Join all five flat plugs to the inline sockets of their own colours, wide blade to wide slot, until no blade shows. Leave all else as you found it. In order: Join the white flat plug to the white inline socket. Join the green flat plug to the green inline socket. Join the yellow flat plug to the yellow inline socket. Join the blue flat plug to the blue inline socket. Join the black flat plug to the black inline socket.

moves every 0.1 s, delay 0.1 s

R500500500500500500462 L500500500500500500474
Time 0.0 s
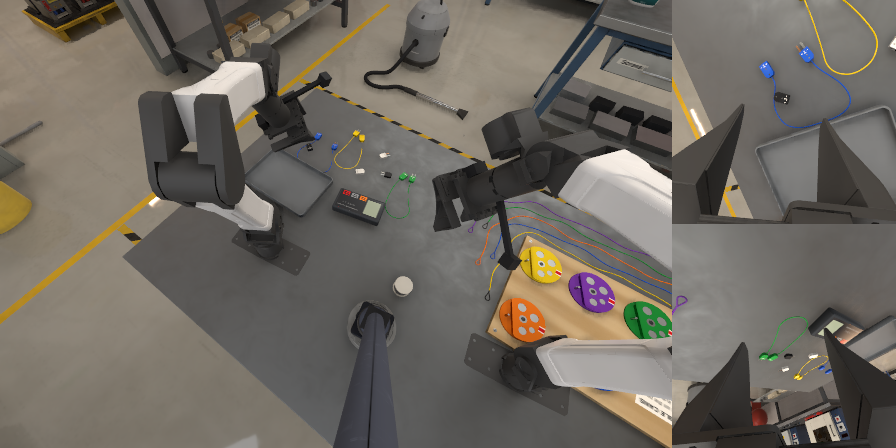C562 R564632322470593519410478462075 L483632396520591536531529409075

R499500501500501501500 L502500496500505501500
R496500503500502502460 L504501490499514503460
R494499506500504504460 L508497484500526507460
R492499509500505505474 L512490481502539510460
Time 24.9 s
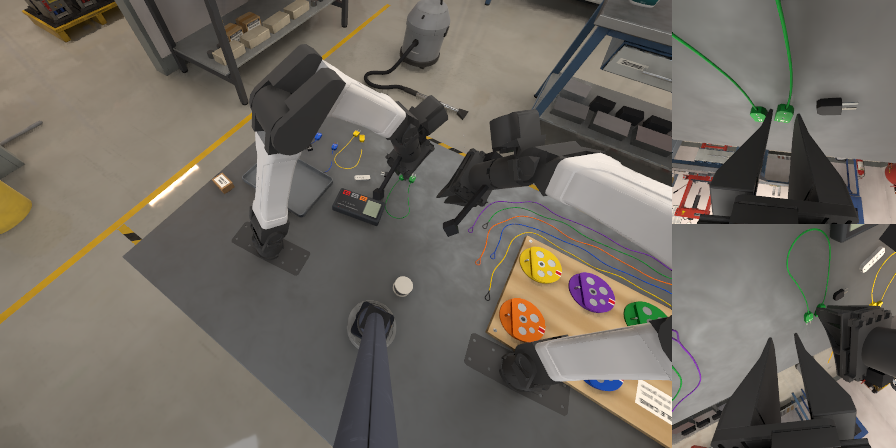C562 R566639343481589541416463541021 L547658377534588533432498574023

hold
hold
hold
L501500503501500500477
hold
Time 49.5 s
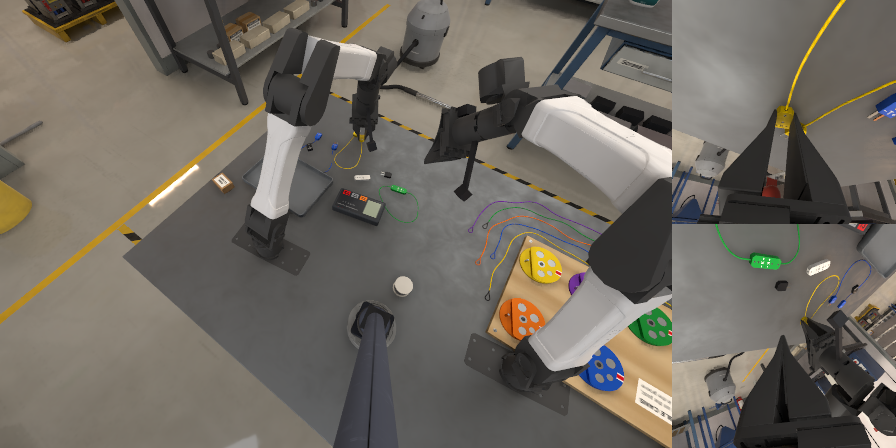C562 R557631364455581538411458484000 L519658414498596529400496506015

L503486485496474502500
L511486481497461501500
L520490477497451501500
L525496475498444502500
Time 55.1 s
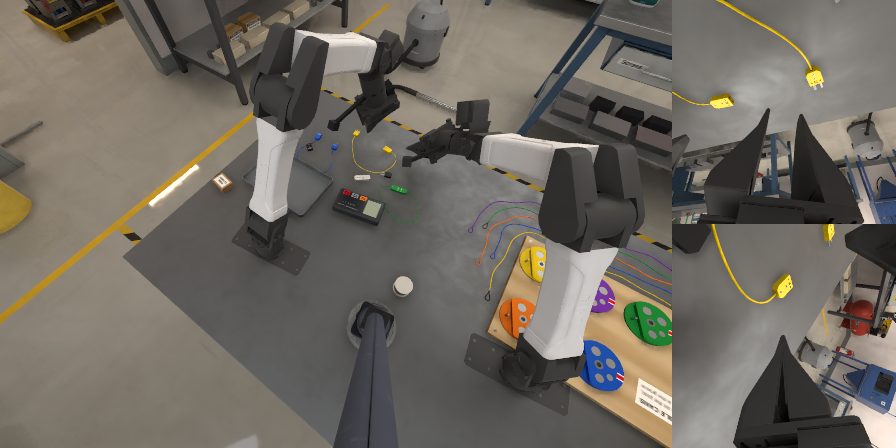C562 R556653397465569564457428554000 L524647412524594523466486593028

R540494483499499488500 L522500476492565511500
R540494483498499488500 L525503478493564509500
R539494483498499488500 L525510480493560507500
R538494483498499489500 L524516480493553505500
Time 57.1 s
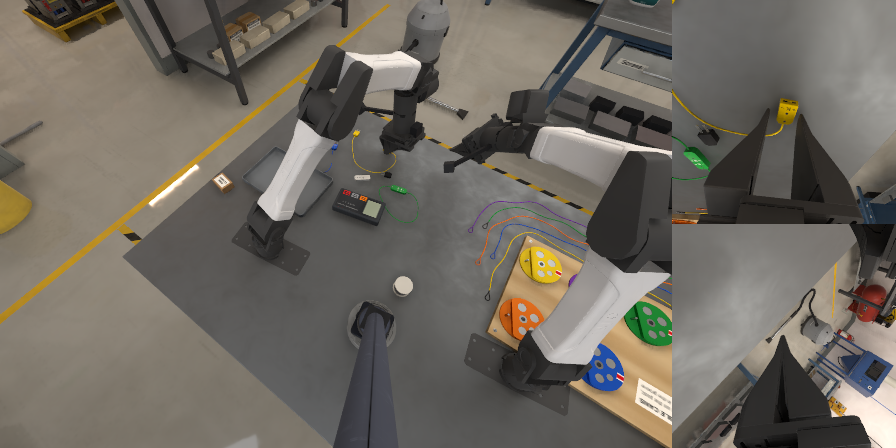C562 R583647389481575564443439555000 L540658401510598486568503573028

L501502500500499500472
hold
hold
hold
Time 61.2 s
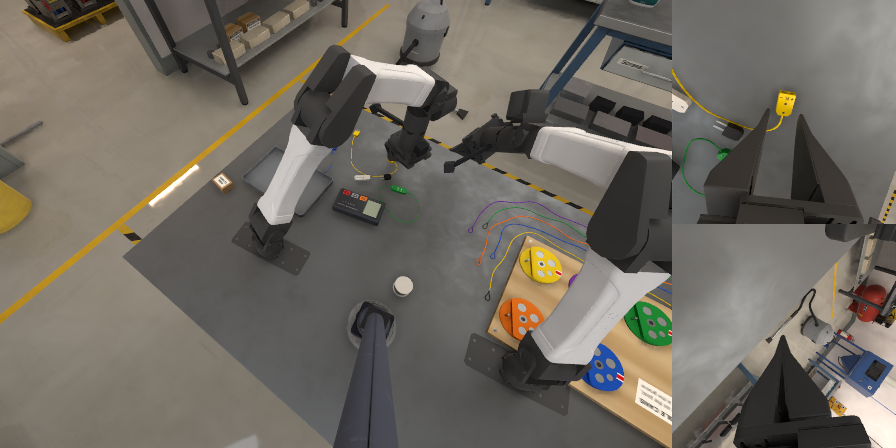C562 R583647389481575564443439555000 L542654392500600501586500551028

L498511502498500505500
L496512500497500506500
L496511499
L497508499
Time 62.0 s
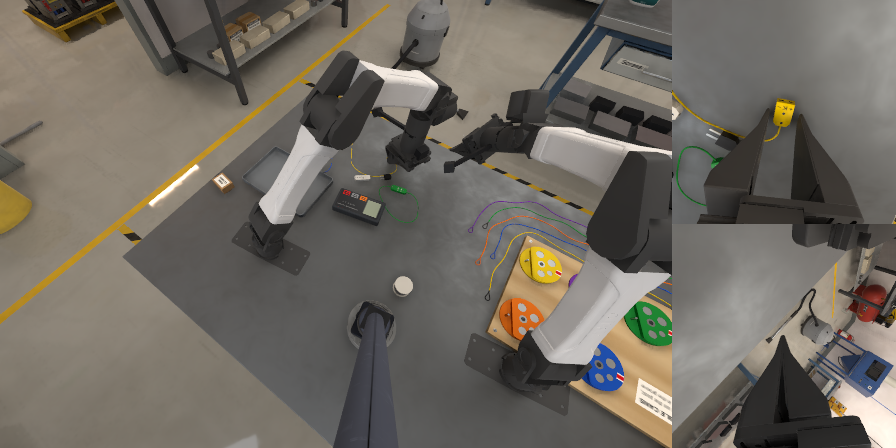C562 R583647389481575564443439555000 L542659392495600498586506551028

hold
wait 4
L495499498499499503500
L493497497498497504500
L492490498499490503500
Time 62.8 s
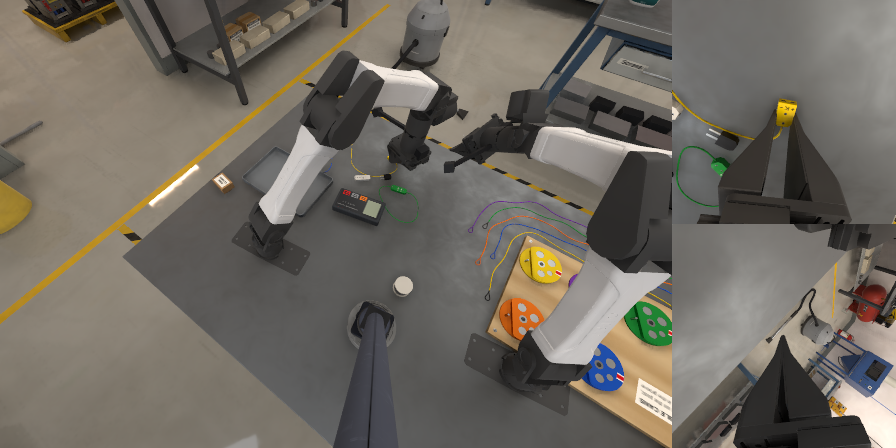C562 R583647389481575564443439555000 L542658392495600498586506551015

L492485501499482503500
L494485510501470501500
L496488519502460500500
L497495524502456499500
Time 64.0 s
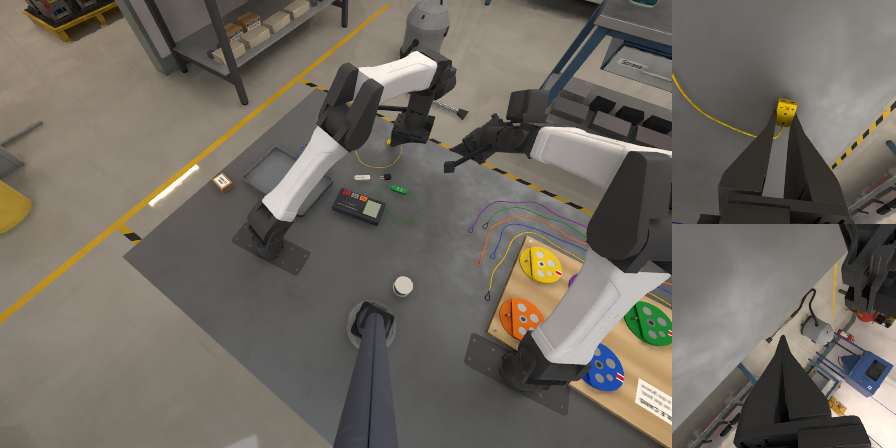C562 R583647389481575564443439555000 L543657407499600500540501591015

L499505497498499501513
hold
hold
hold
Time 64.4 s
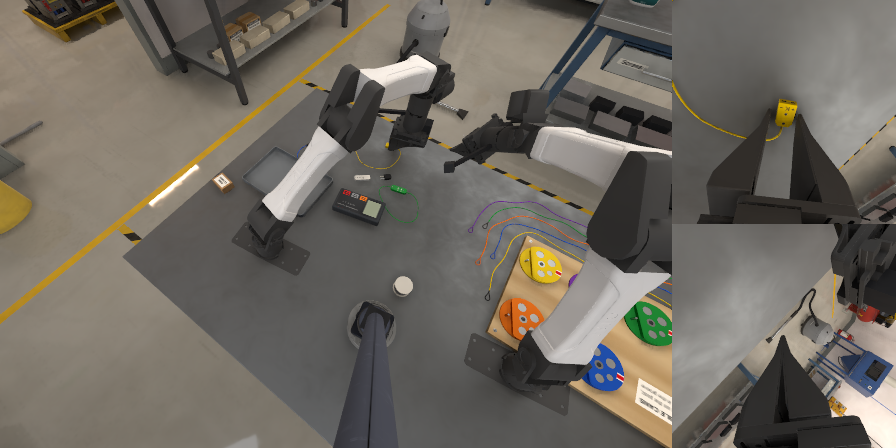C562 R583647389481575564443439555000 L542658406497600498540502592028

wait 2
R498499501501498499500 L497498497499498501500
R493499504502496500500 L497494498500496500500
R485499509504493500500 L502488507504490496500
R477500513505490500500 L509483518510483490500
R468503516505487500500 L510480529515473484500
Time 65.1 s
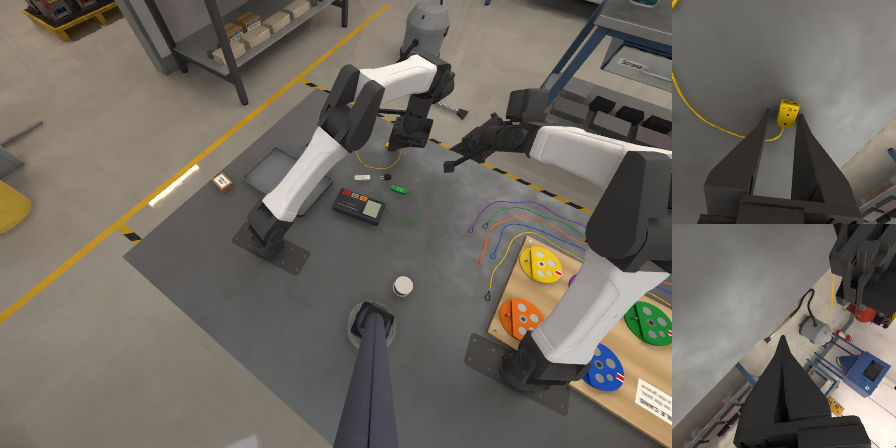C562 R581647390480574564442439553000 L542657406498600499537502593028

R463505517505486501500 L506481536517464480500
R461506516505485501500 L497485537517457477500
R461507515505485501500 L491488536517453475500
R461506514505485500500 L487488533516451473500
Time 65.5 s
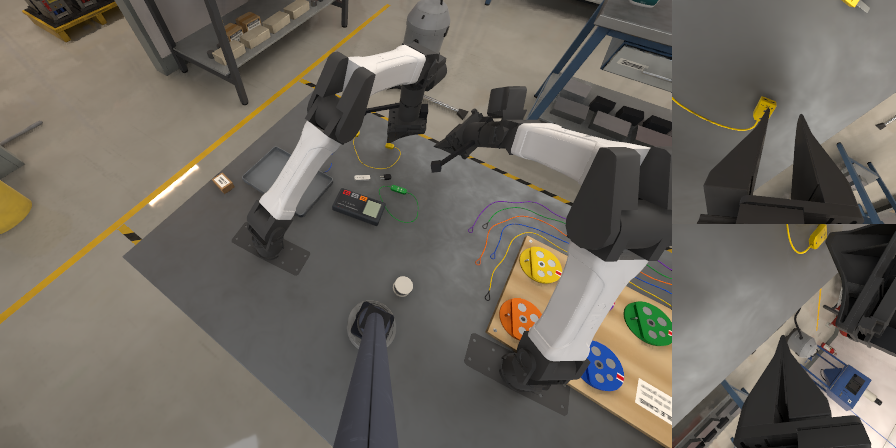C562 R571648395472572563436437543000 L540653413511599513507487599028

R461506513505485500500 L486488531516450471500
R461506513504485500500 L485487529516451468500
R461507513504485501500 L483486525516451467500
R462507514504486501500 L480485521516452465500
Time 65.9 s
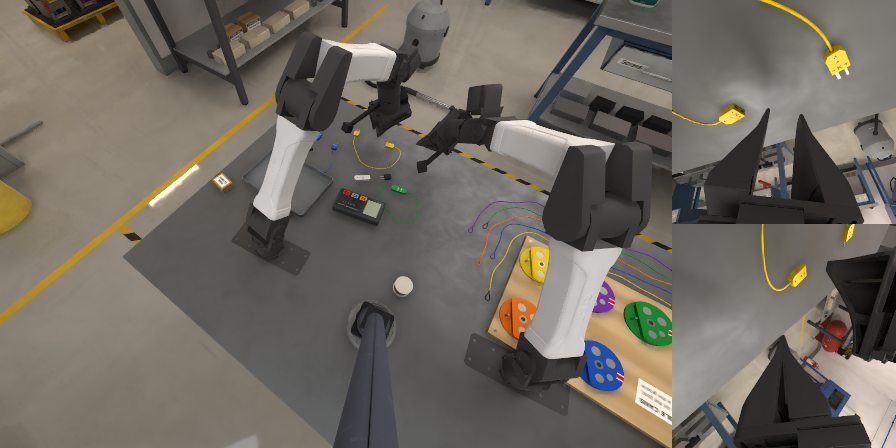C562 R559650399464569562431435532000 L531651418521593531460480589028

R464509512503487501500 L478485518515454464500
R469509511503490501500 L474490511513458467500
R476511508502492500500 L473496505511464472500
R484513505500495500500 L478503502507473480500
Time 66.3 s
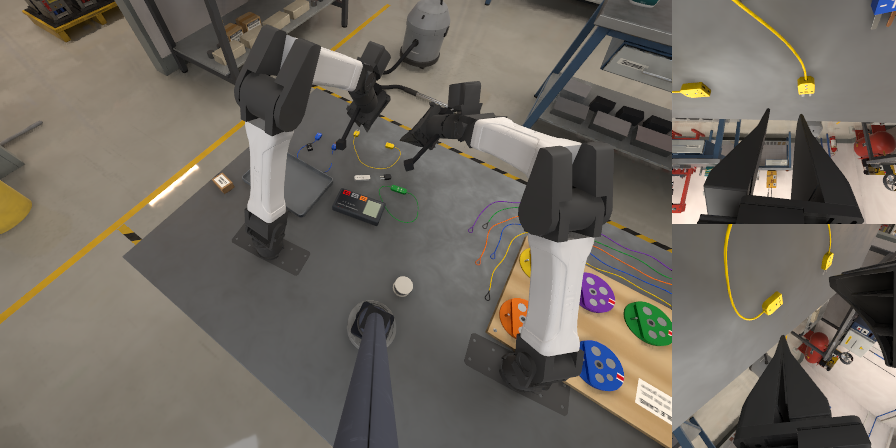C562 R549652404456566561429433521000 L520651418528582549423488563028

R490513503 L484507502504481487500
R494511501499497500500 L493507505
R496509499 L499504506
L502500506502496497500
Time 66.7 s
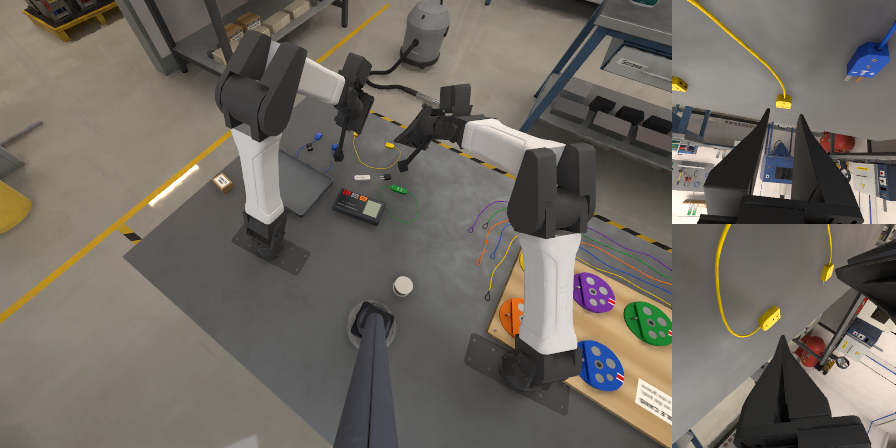C562 R546655406455566560428433519000 L514654417527578556412497547028

hold
hold
hold
R497505501 L503502505501495500500
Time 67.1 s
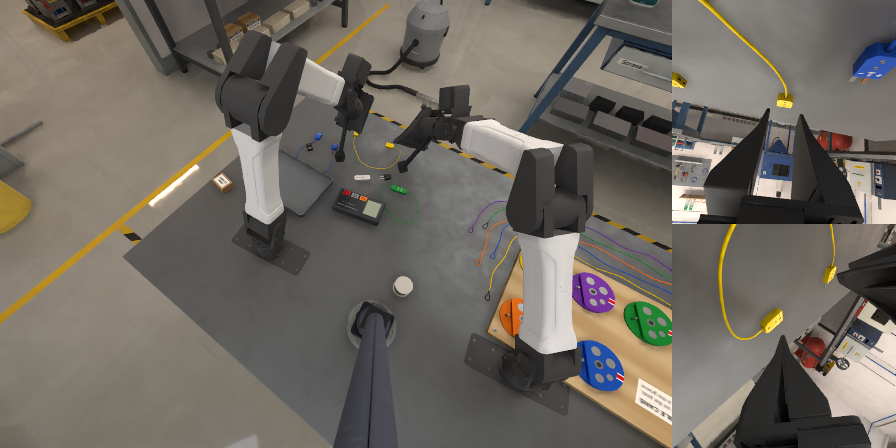C562 R546655406454566560428433519000 L515654417527577557411498546028

R495508504500499500500 L505506507500491500500
R494509505 L503510509500490501500
R494511504 L500512509499491501500
R496510504 L498510507
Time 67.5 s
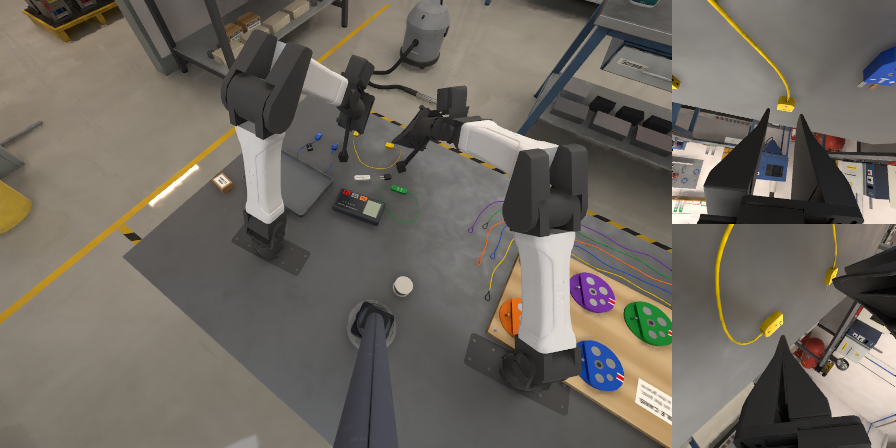C562 R545657407454566560428433518000 L516656419524578558409497542028

R497510503 L498507505500496501472
R498510501
R499509500499500500500
R503514495496500498500 L500501503
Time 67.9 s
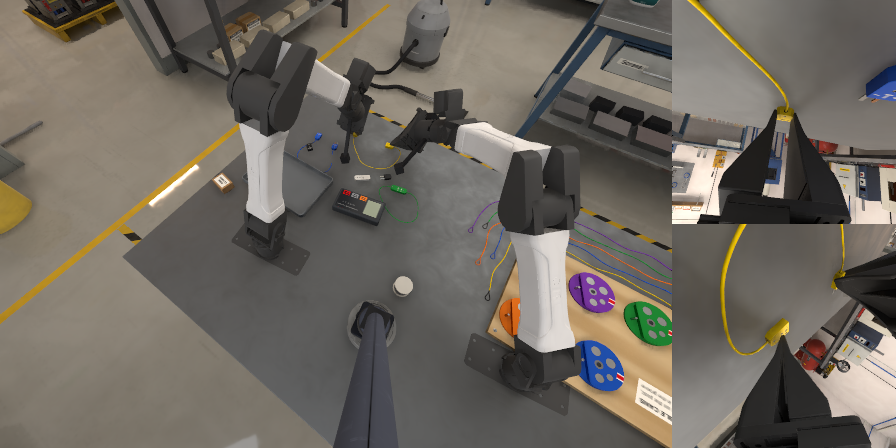C562 R544660408454566559428433518000 L516659419522579557408497539015

R507523488492501495500
R511534479487501492500
R515544470482502490500
R518551463479502488500
R520556457476502486500
R520556456475502486500
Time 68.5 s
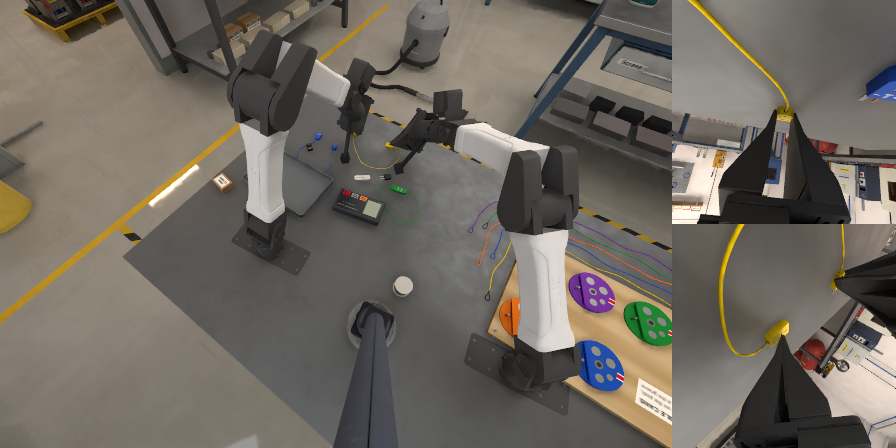C562 R545661408455567559427434519000 L516659419522579557408497539015

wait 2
L498499498498501501500
L497498492496504503500
R520553458477501486500 L496494482491513507500
L496491474487524511500
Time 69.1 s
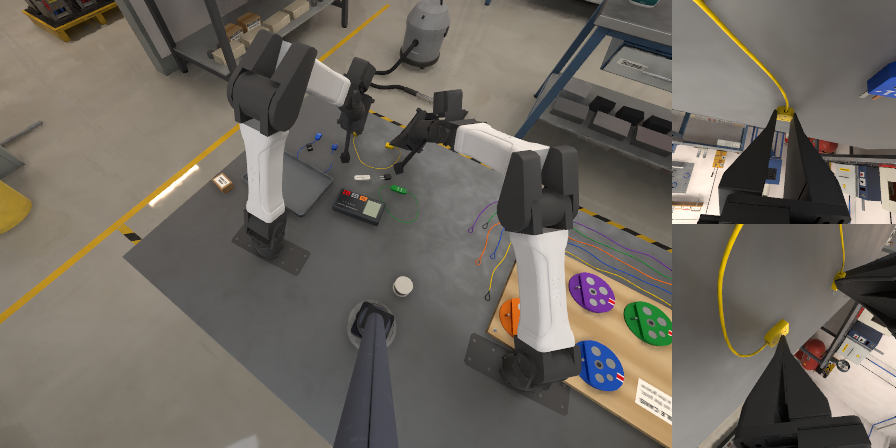C562 R545662407455568558427434520000 L516658419522579557408497539015

L501483473485537512500
L506479475485548512500
L511481477485556510500
L514488478486561508500
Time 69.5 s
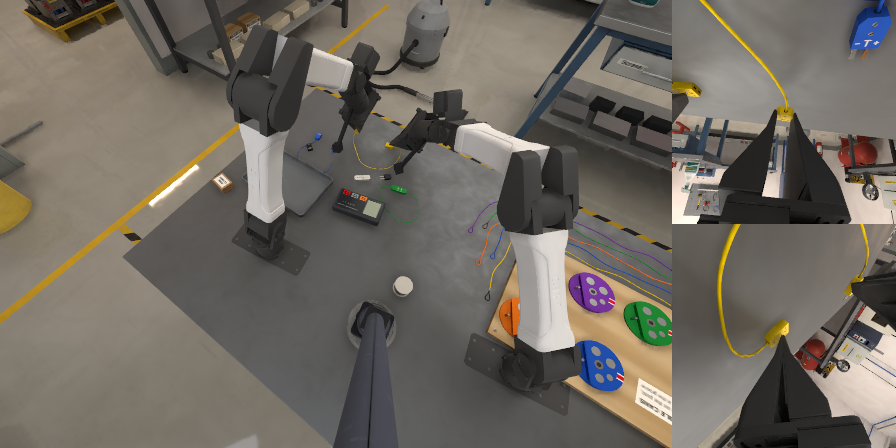C562 R545662407455568558427434520000 L518651417528586543423493564015

L515495476486564504500
L516499475487565500500
L519501476489566494500
L521502478491565488500
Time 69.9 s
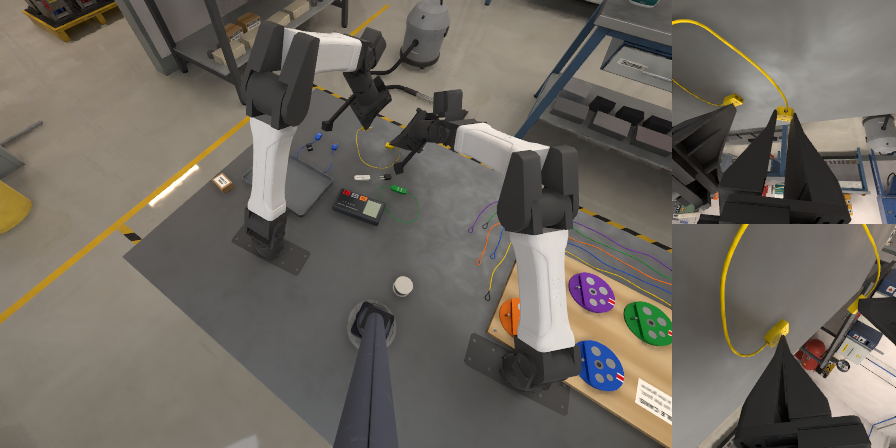C562 R545662407455568558427434520000 L523648415541590516468498595015

L523507483495561482500
L524512487497554479500
L522519489498542480500
L519522491498530484500
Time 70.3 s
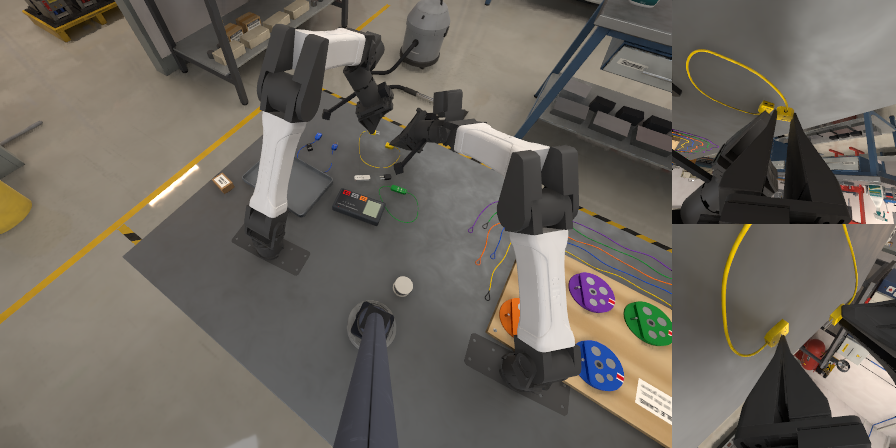C562 R545662407455568558427434520000 L529651413553584487521503598015

L514518492498519489500
L509511494
L506505496
hold
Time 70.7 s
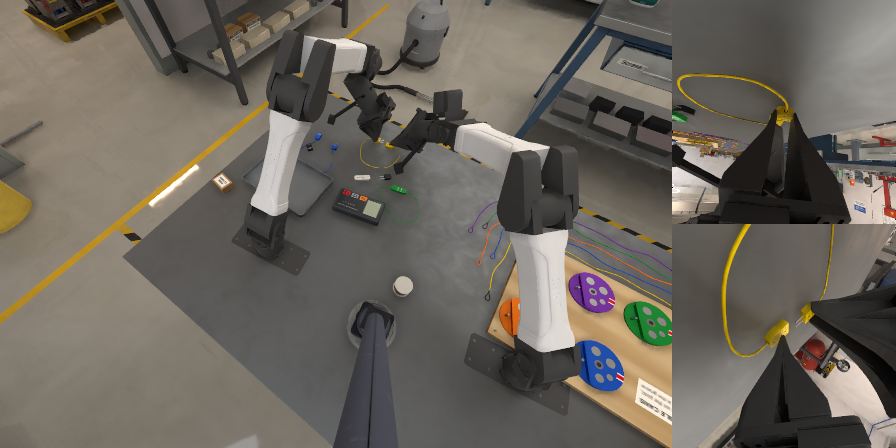C562 R545662407455568558427434520000 L532656411557578475539501592015

L502501498
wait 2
L501503497499502500500
L501504495
L501505494499503501500
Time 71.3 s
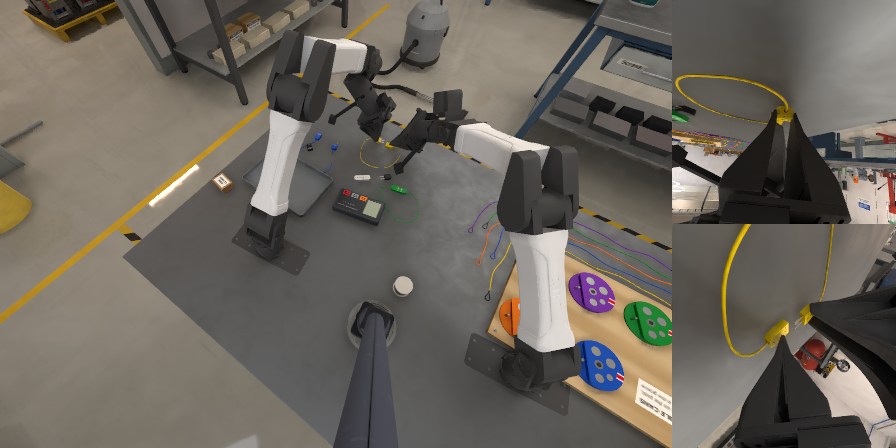C562 R545662407455568558427434520000 L533656411557578474540501591015

hold
L500504495
L500503497
hold
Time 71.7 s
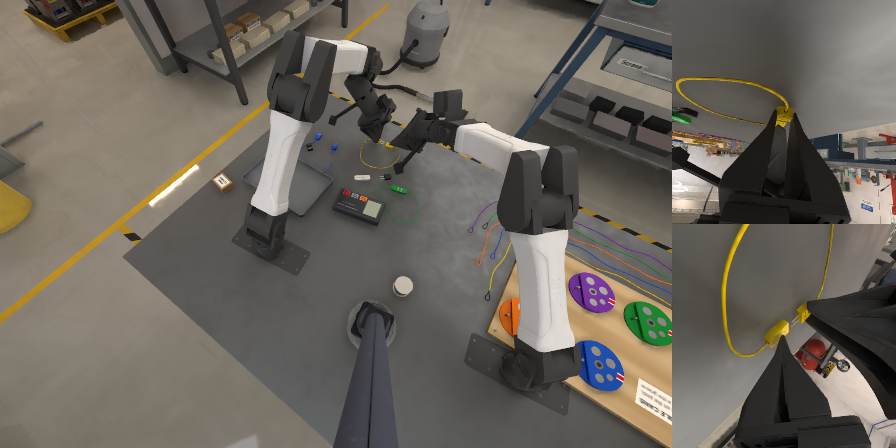C562 R545662407455568558427434520000 L533657410556578473542501591015

L500502499500501500500
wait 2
L501503498
L503503497499500501500
L504503497
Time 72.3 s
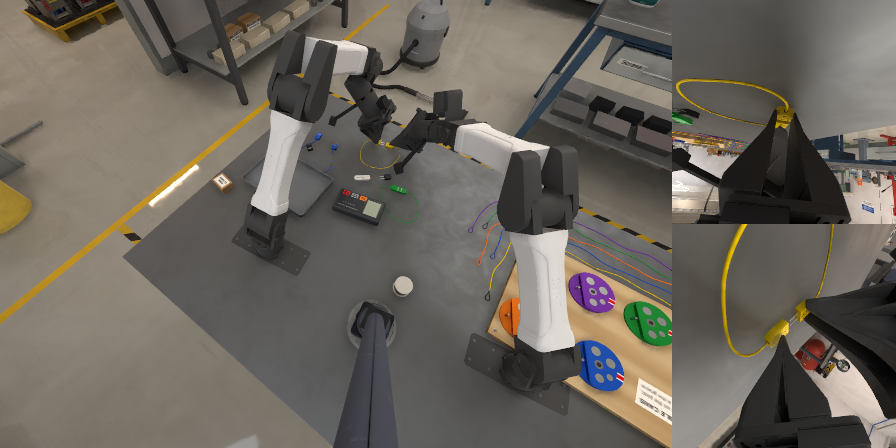C562 R545662407455568558427434520000 L533657409556578472542502591015

hold
L505501499498500500500
L508500499498500498500
L510499499499500497500
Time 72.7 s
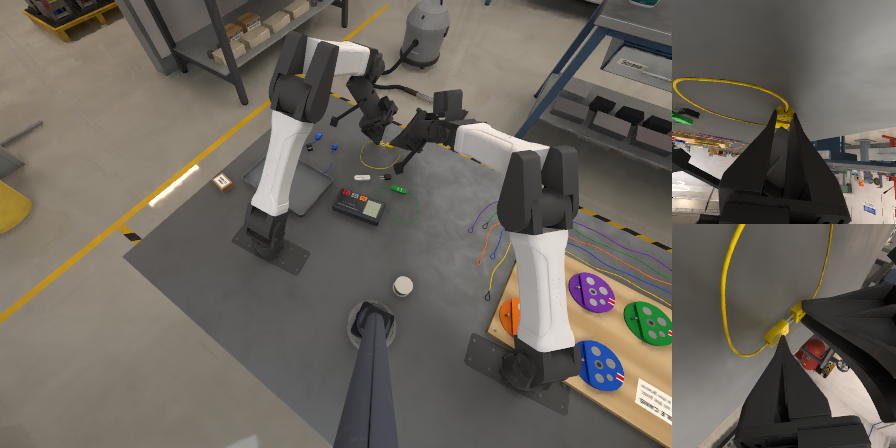C562 R545662407455568558427434520000 L534658409556578471543502590015

L512498500500500495500
L514497501501501494500
L515497502501501493500
L515497503
L515497503
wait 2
L513496502
L513495502502501494500
L515494503503501493500
L519493504504501491500
L520492505504501490500
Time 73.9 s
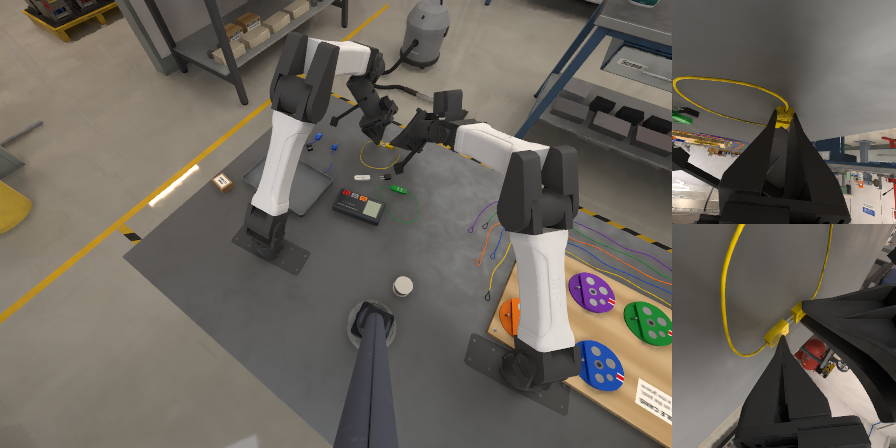C562 R545662407455568558427434520000 L535657409556578471543503590015

L522492506
hold
L522492506503502490500
hold
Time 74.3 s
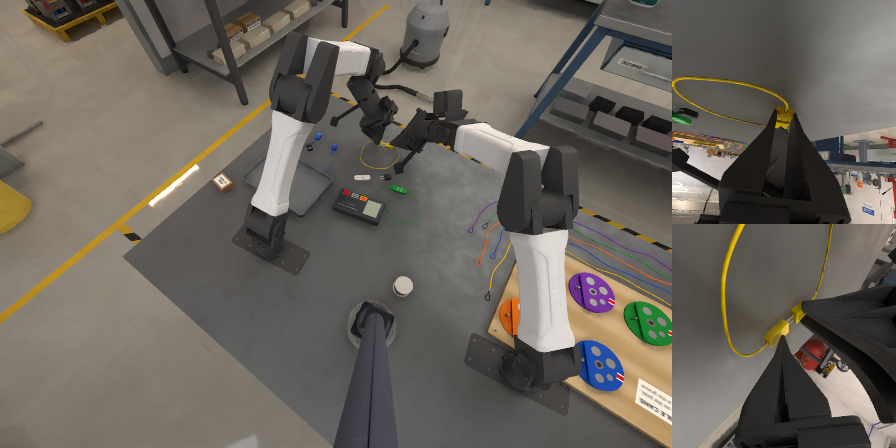C562 R545662407455568558427434520000 L535657409556578472543501590015

L519492505
hold
R521554455476501485500 L518492504
R526565442470501482500 L515493501500501491500
R531576429463501479500 L514494496498501492500
R531579423460501478500 L521490493497502489500
R530581420459500478500 L529486490495503485500
R528577421460500479500 L537482487494504481500
R525571423462499481500 L543478484492505477500
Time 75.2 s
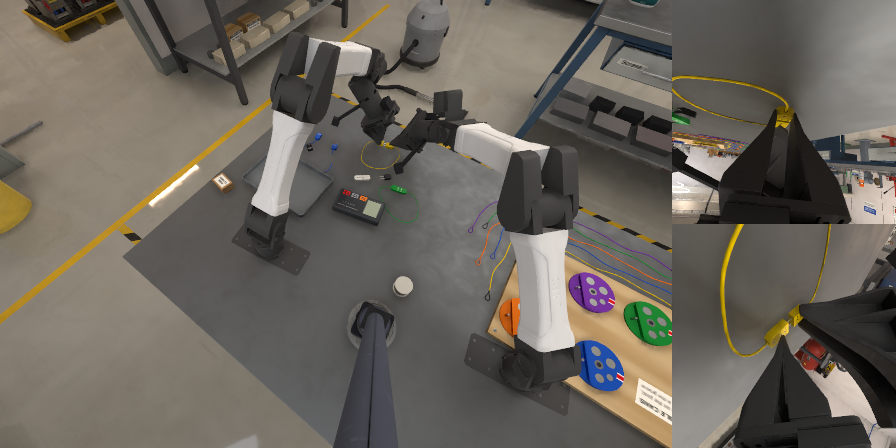C562 R545664406456569557427435521000 L536657409556578472543501590015

R523570424 L546475482491505475500
R522569426463498482500 L549473481491505473500
R521569426 L550471480490505472500
R521569427463498483500 L550469480490505471500
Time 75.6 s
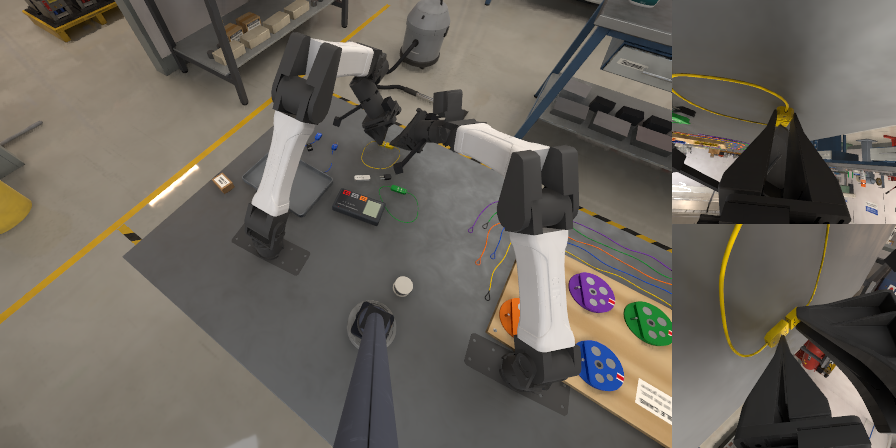C562 R545665406456569557427435522000 L538657408556577471544501590015

R521569427 L548468482490505471500
R521568428464498483500 L545469483491505472500
R523562435468499483500 L534478488493503480500
R523556445472500484500 L519489494496501488500
R521545457477501486500 L503497499499499498500
R518536467481501489500 L488504504501498506500
R517540467481501489500 L486505504502498507500
L488505503
L495502501501499503500
L502500499500500500500
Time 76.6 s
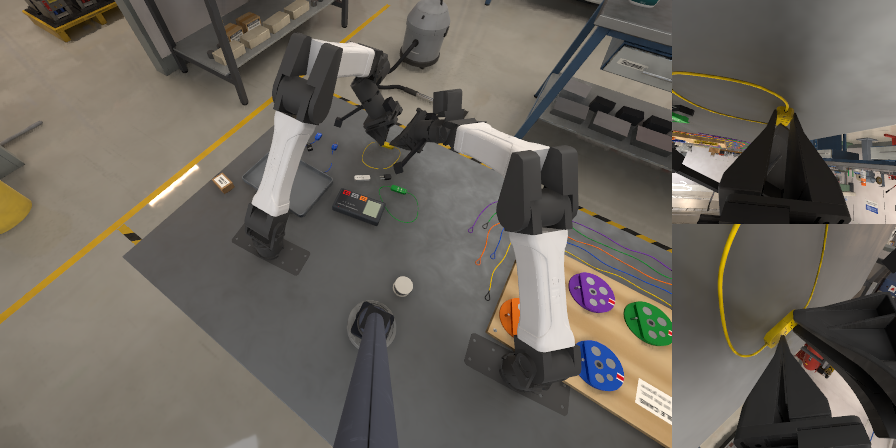C562 R545662407455568558428434521000 L537658408556578472543501590015

L503499498
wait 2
R511530476486501492500 L501500499500500500511
R505515487492501496500 L500500500
R501503495497500499500
R498494500500500501500
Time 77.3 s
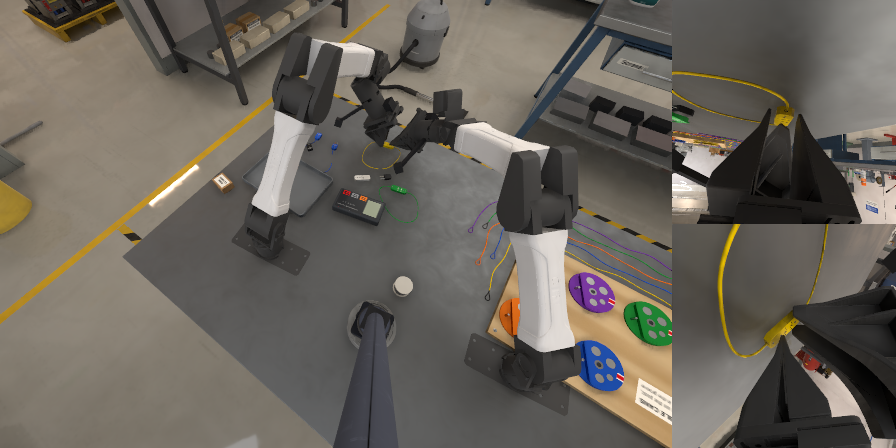C562 R544660408455567559428433520000 L537658408556578472544501590026

R498488499500500501500 L499494501
R499482497 L498487501
R502477493499499500500 L496479502500501499500
R505473491 L493474501
R505479490 L493478499
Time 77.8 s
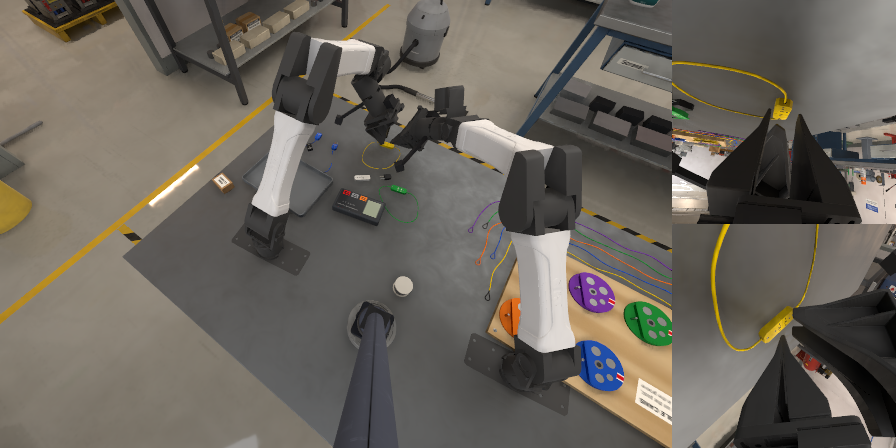C562 R544656408454566559429433520000 L537655409556578472543500590026

L494485497
hold
hold
R501499497498500500500 L492496496496493506500
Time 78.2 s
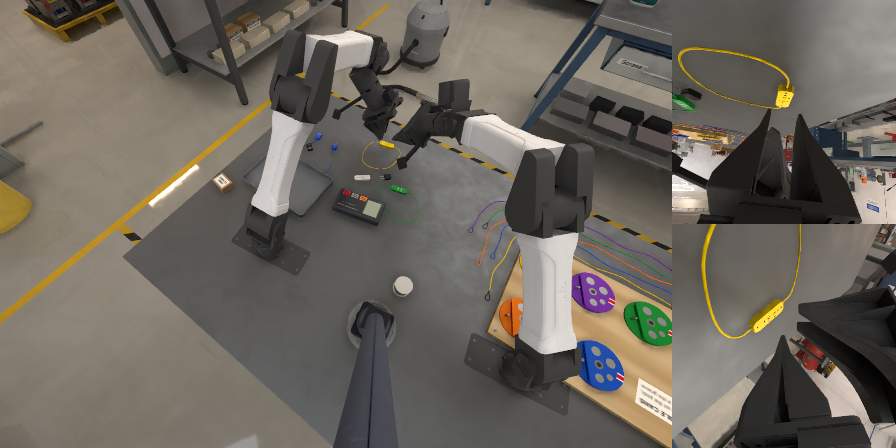C562 R545652406454566559429433520000 L536651409556578472544501590026

R502498498498501501500 L484495495493485512503
R503498499497503501500 L474491495490474520500
R505497499497504501500 L466487496489463526500
R506496499497505501500 L461485497489455530500
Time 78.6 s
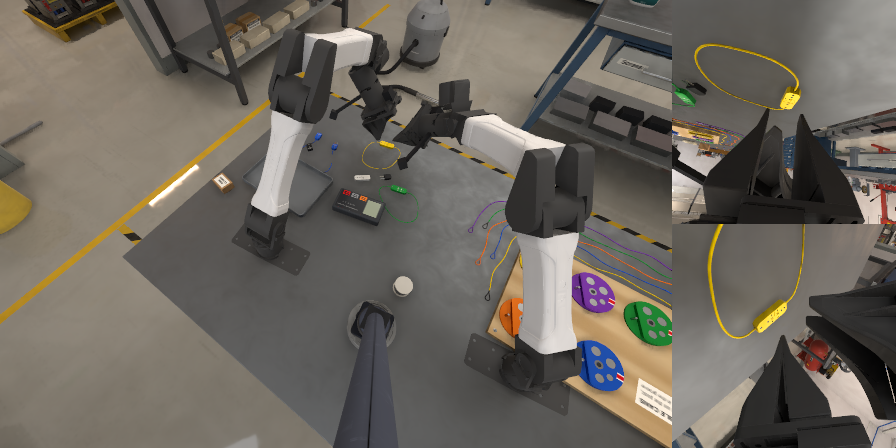C562 R546653406455567558429433522000 L532650408552581474533509594029

R507495499497505501500 L458484498490449531500
R508494499497505500500 L457488498491445530500
R509495499497505500500 L456491498493443529500
R509496498496505500500 L456494497494442528500
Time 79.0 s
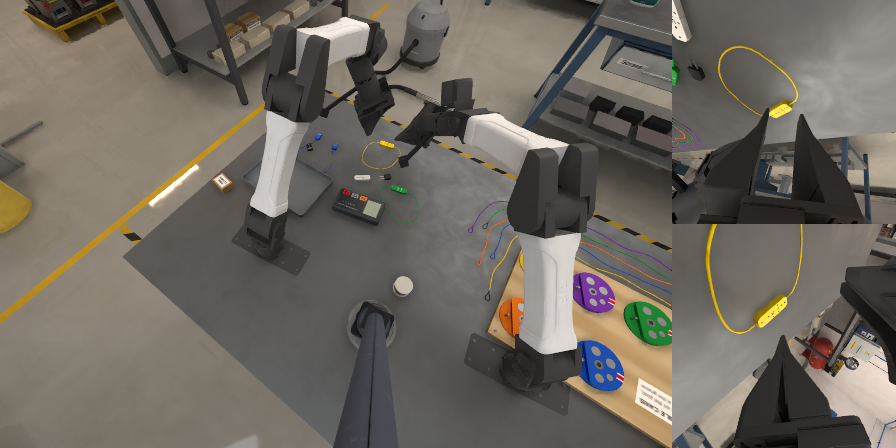C562 R547652406456568559430433525000 L522645408539591485488521597029

R510495498496506500500 L457497498497441526500
R510495497496506500500 L458500500500440524500
R510494497496506500500 L460504502503440522500
R510495498497506500500 L462511502504444520500
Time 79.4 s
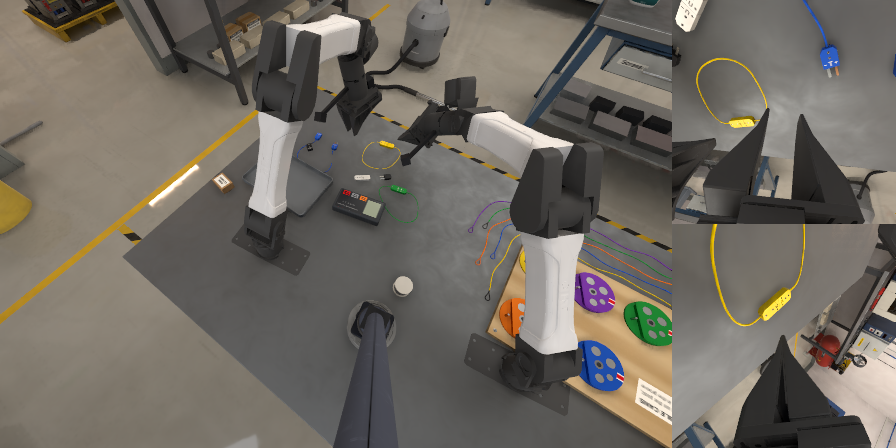C562 R550651405458569558431434530000 L510645406521598496437516576029

R510497498496505500500 L464519499504451518500
R509496498497505500500 L470523497502463515500
R508495498 L479522496500475511500
R506494499 L488517499500485507500
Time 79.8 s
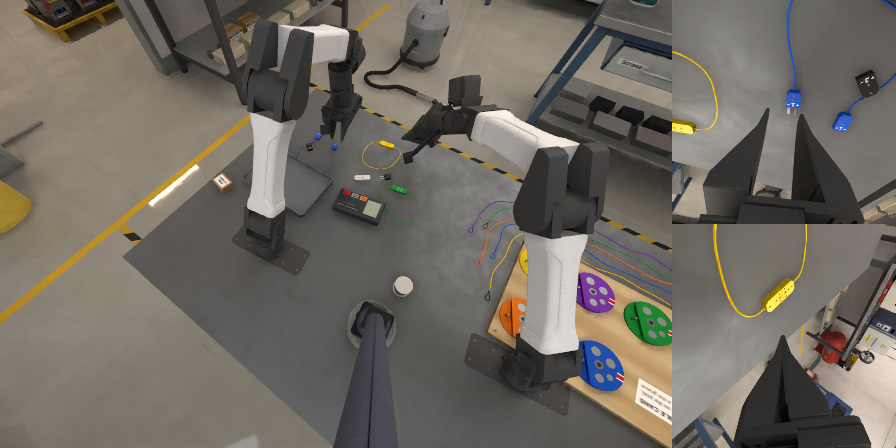C562 R552651405460571558433434534000 L500650404503600501410502543029

R505494499499503500500 L494512501500491504500
hold
L499505502
R502498499
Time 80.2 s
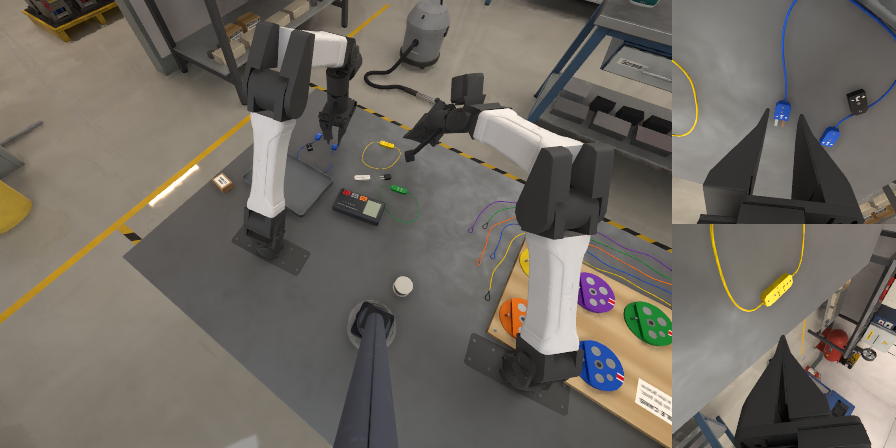C562 R553649405461571559433434535000 L498653403499600500406499535029

hold
L499503502
L500506501
L500510501499499500500
L501512501499498501500
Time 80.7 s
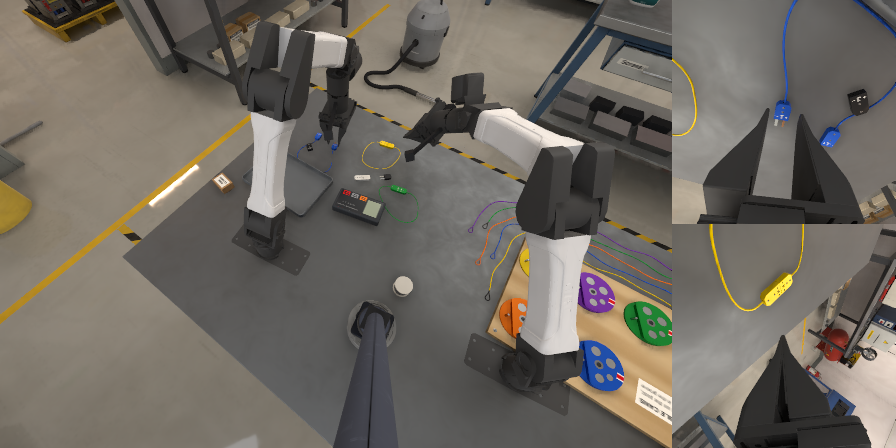C562 R553649405461571559433434535000 L498654403499600501406499534029

L501513502498498501500
L501512502
L501509503499499501500
L501506503
